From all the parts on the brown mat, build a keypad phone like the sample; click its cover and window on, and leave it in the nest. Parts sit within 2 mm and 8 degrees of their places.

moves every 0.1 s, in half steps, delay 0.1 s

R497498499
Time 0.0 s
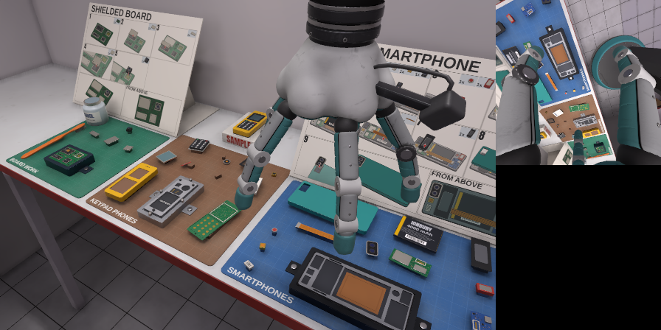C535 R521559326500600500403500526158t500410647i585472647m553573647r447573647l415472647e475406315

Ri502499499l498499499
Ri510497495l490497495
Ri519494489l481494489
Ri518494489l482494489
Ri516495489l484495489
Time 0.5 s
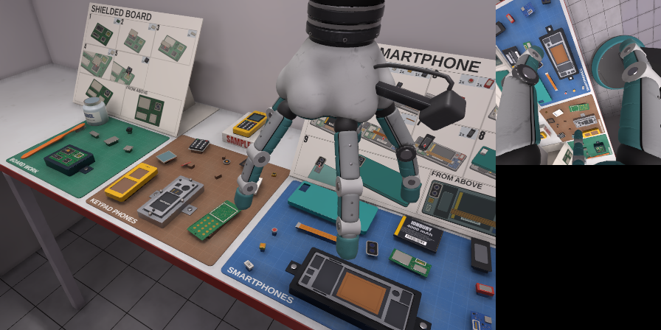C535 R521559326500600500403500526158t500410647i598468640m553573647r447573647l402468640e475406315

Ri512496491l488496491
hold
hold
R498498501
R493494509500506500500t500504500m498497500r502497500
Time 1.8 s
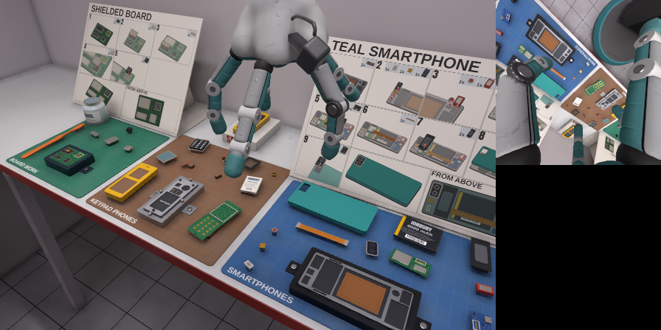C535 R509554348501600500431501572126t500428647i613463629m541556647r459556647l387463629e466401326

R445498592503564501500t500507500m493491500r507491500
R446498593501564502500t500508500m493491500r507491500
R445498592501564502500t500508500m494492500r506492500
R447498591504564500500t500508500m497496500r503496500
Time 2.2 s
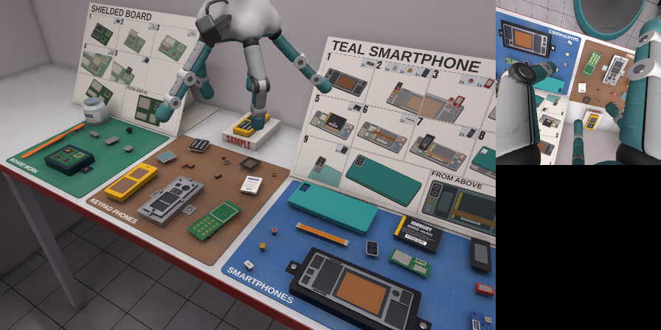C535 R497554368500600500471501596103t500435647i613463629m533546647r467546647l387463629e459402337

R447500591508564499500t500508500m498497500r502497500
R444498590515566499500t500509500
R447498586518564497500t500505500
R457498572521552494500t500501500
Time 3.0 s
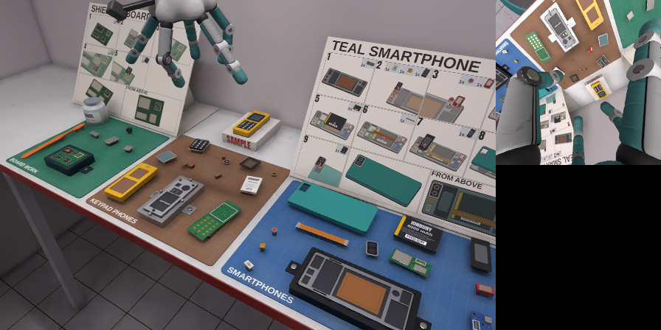C535 R478554402510598516549481585082t500450647i612463630m528539647r472539646l388463630e445403351

R486498520509516495500i503499497m500501500l497499497
R489498515507514495500
R489500515507514495500i504499496l496499496
R489500515505514496500i503499497l497499497
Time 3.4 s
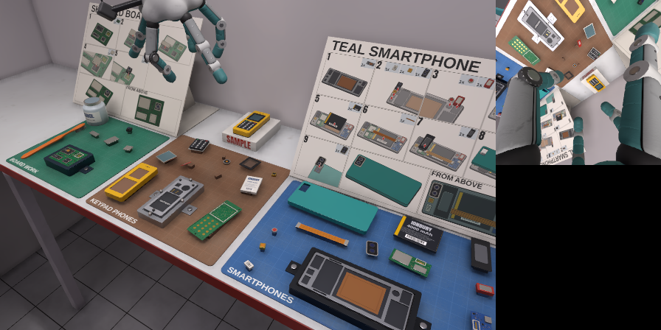C535 R474554408517596520559473576084t500450647i611464631m529540647r470541646l389464631e442403353

R489498517505514496500
R489498517507514495500i503499497l497499497
R489498515507514495500
R487500516507516495500
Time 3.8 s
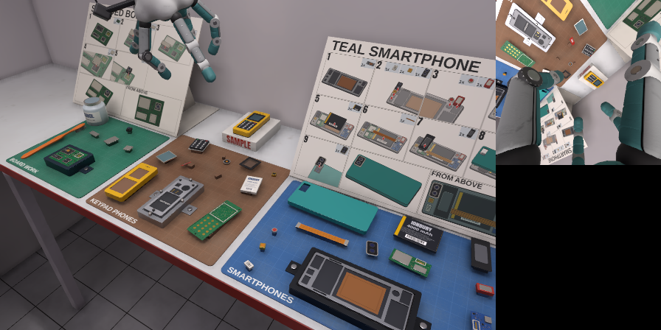C535 R472554412522595522566469569084t500450647i611464631m529540647r470541646l389464631e439403356

R485500523508518493500
R485498527509522490500
R486496525509518490500
R492498512506510493500
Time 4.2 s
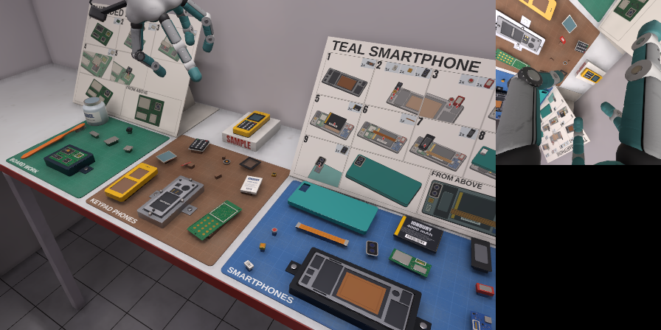C535 R469554417530592524572462558084t500450647i612464630m529540647r470541646l388464630e434405359

R497498503503504497500
hold
hold
hold
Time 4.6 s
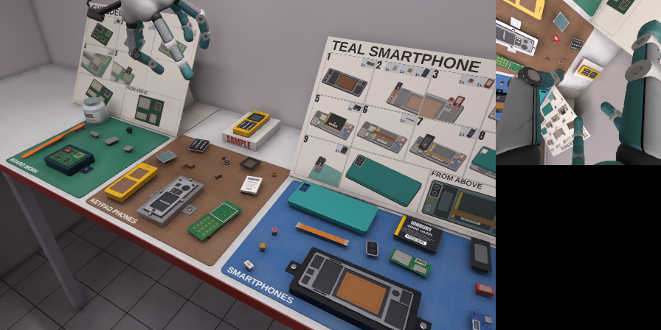C535 R468554419534591525573458553084t500450647i612464630m529540647r470541646l388464630e432405360

hold
R500498496
R502498493
hold
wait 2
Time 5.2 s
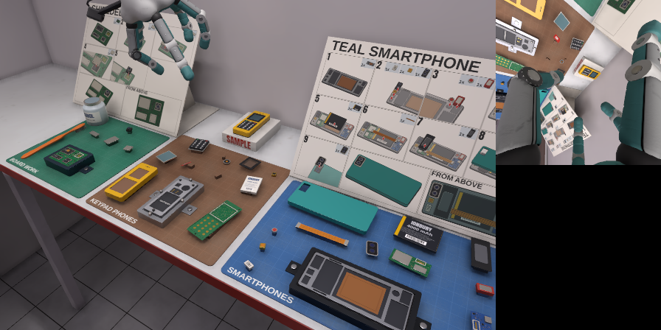C535 R468554418534591525573458553084t500450647i612464630m529540647r470541646l388464630e432405360

R501502497
R501510497e501512502
R501520497e500524500
R500530496e499534498
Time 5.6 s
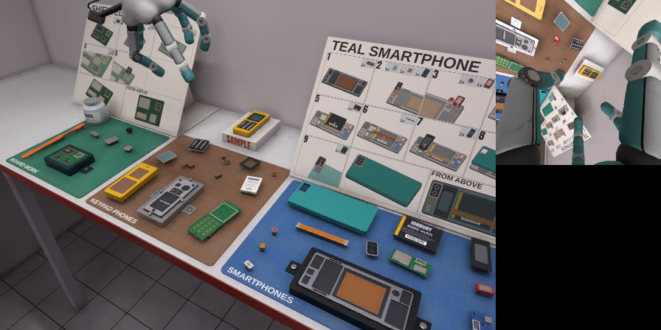C535 R468556418534591525573458553084t500450647i612464630m529540647r470541646l388464630e433408360

R500540496e500542500
R501548497e502550506
R501550497e503550507
R501544497e501546504
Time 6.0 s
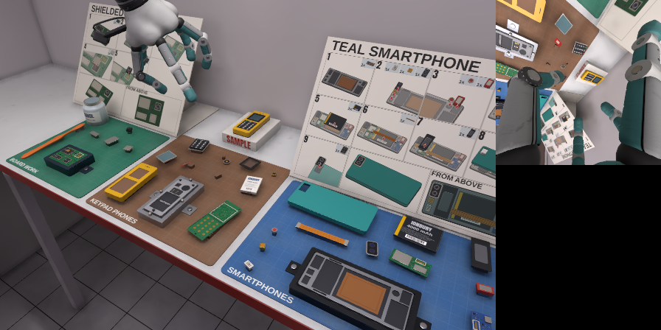C535 R468565418534591525573458553084t500450647i612464630m529540647r470541646l388464630e433415361

R501544497e501546502
R501542497e501546502
R499540498e500542500
R499538498e498542501
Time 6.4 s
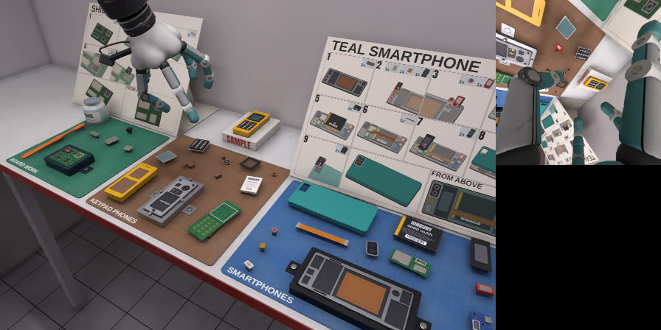C535 R468575418534591525573458553084t500450647i612464630m529540647r470541646l388464630e433424361

R501542497e501544502
R501540497e500542500
R501540497e500542500
R501540497e500542500
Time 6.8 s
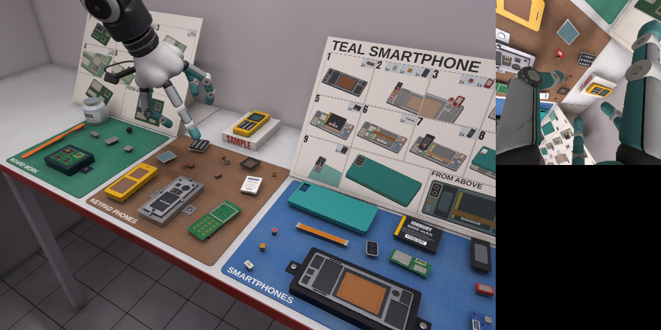C535 R468585418534591525573458553084t500450647i612464630m529540647r470541646l388464630e433436361

R501542497e501544502
R499540498e500542500
R499538498e498542501
R501538497e500542500
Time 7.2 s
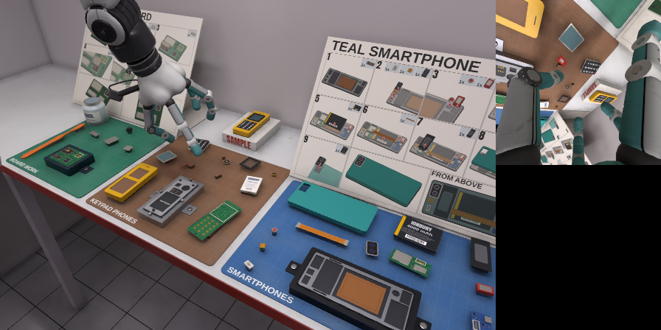C535 R468593418534591525573458553084t500450647i612464630m529540647r470541646l388464630e433442361

R501538497e500542500
R501540497e500542500
R501540497e500542500
R501536497e499540498
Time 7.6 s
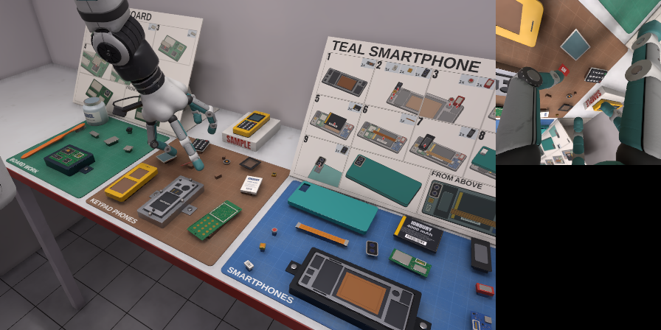C535 R468601418534591525573458553084t500450647i612464630m529540647r470541646l388464630e433451361

R499524498e497532493
R499514498e498520494
hold
hold
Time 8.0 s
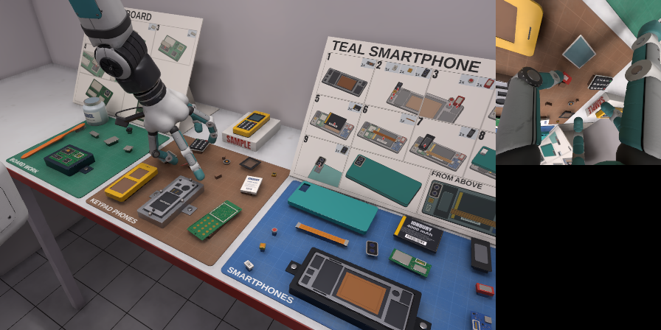C535 R468606418534591525573458553084t500450647i612464630m529540647r470541646l388464630e432458360

R502506499
R502514499500502500500
R503516501
R503514501
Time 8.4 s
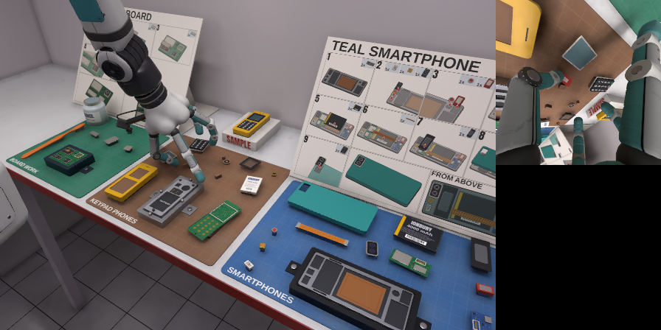C535 R468608418535591524574458553084t500450647i612464630m529540647r470541646l388464630e433459361

R502508499
R501504497
R504502499
R507502502t500499500
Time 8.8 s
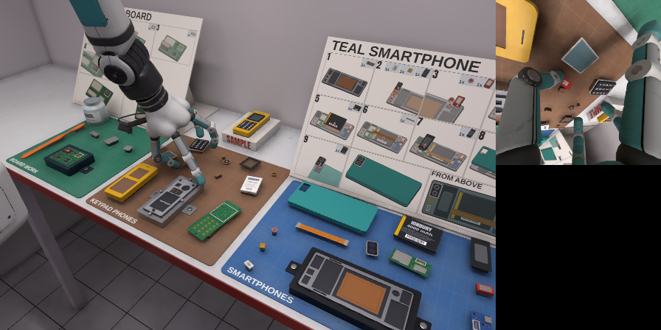C535 R468610419534591524574458553083t500451647i612464630m529540647r470541646l388464630e433460362

R511502507
R517502511t500498500
R523500515502500499500
R525500516
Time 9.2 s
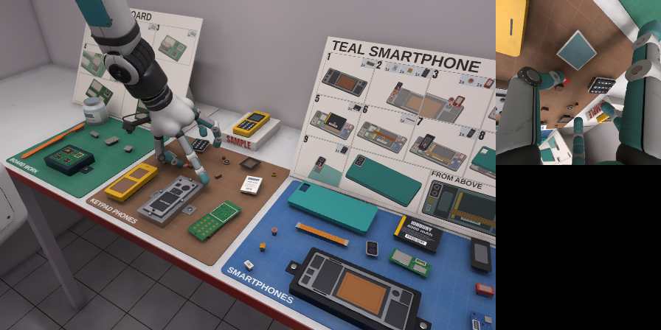C535 R470610420534591524574458553083t500451646i612464630m529540647r470541646l388464630e434461363

R528500517t500498501
R528500517
R529500519502496499500t500498501
R529502519502490499500
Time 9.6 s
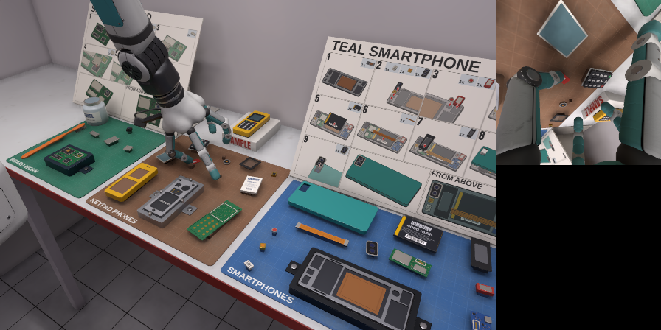C535 R476610424533591525574458553084t500451646i612464630m529540647r470541646l388464630e438463363

R529502519501488497500
R527502522501486497500t500497501
R525502520501490497500
R523502515t500496501
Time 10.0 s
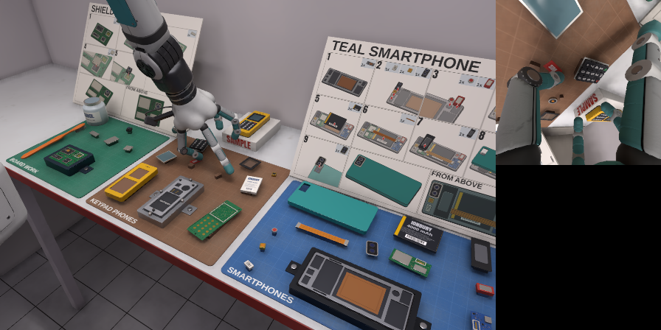C535 R481610428531591528569458559083t500451646i612464630m529540647r470541646l388464630e440465363

R518500513502498499500
R512500510t500496501
R508498505
R504494505501500497500
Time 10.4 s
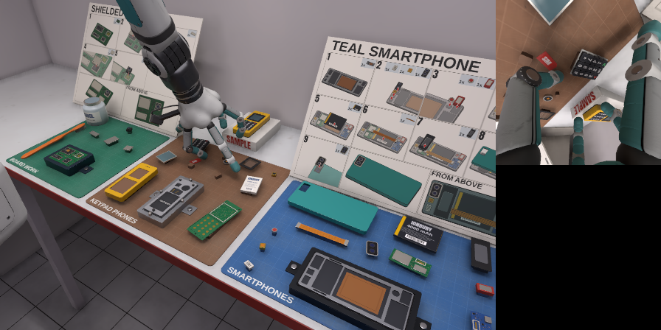C535 R483610429530591528569459560084t500450646i612464630m529540647r470541646l388464630e442466363

R503488503
R503482503t500498501
R503484501t500501500
hold
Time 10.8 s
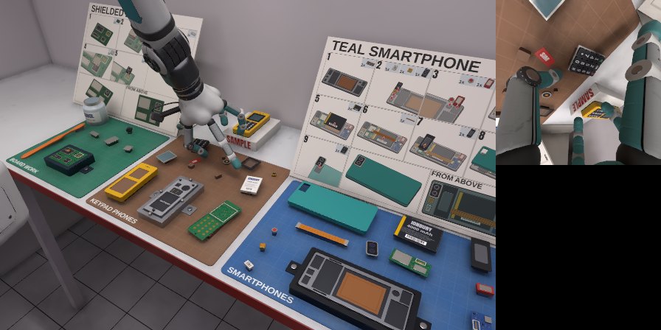C535 R483608430531591528568458560086t500447647i612464630m529540647r470541646l388464630e441465363

Rt500502500
R499498498t500502500
hold
R495496493500502500500
